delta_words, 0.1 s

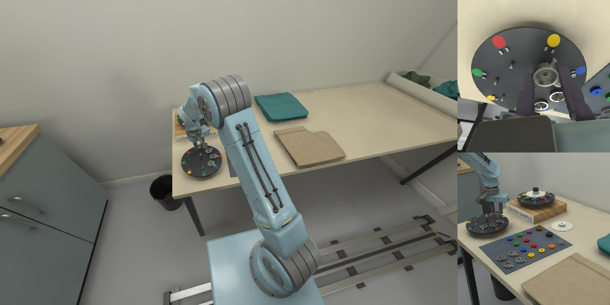R -155 563 545, 0 100 0, 68 0 73, 30. Camera 638, 0 74 67, 100 0 0

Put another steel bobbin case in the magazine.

R left 1 down 1 away 1 ccw 1 close 30
